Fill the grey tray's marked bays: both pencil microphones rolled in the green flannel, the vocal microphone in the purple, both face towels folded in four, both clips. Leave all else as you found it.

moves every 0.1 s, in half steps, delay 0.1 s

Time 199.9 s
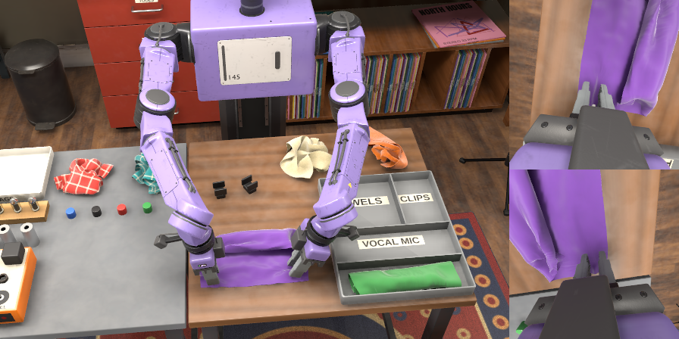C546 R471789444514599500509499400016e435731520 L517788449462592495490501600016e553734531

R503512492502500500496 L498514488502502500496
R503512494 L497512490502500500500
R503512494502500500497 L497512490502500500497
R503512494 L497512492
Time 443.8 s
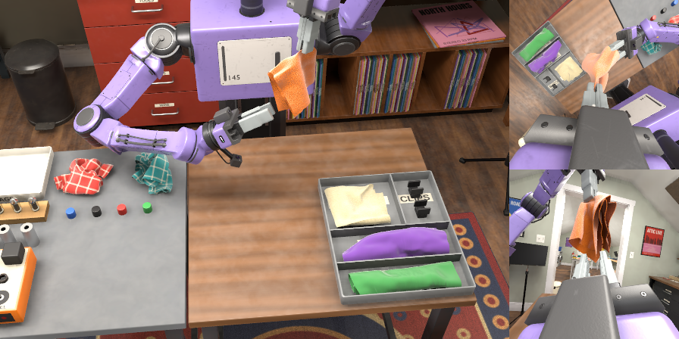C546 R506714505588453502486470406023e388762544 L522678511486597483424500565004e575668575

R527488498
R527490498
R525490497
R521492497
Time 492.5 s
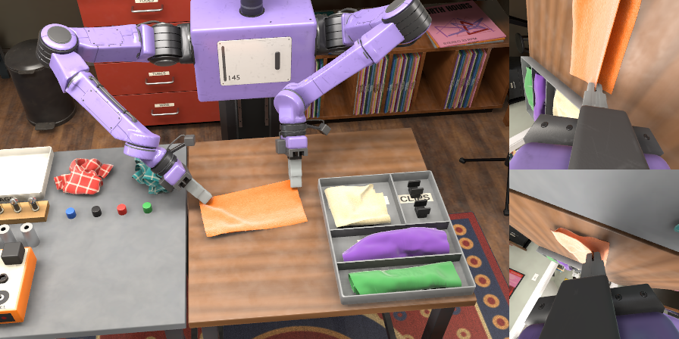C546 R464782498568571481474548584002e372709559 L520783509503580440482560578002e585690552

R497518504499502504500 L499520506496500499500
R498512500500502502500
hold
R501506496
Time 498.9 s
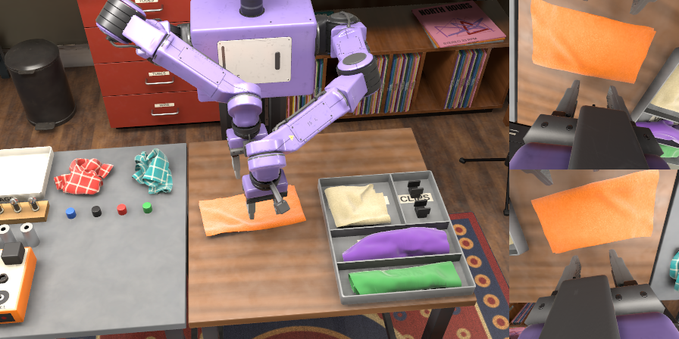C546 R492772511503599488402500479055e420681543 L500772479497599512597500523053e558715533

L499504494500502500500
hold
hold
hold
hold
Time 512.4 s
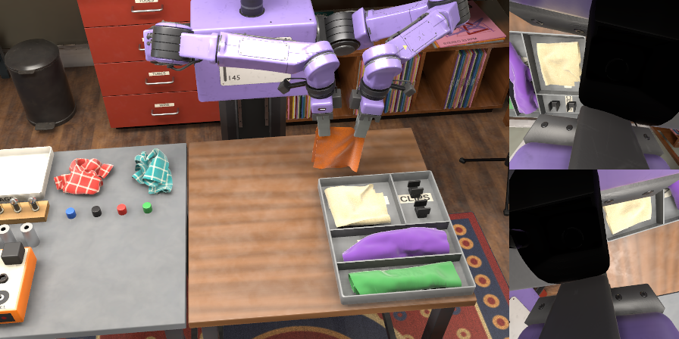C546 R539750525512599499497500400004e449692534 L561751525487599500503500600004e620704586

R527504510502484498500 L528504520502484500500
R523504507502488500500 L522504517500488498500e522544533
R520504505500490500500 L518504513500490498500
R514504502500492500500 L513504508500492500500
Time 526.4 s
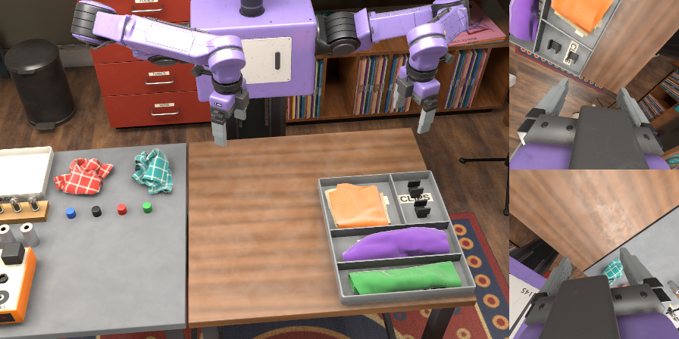C546 R481740516500600500458500409093e403685546 L590740526500600500458500591092e625713594

done
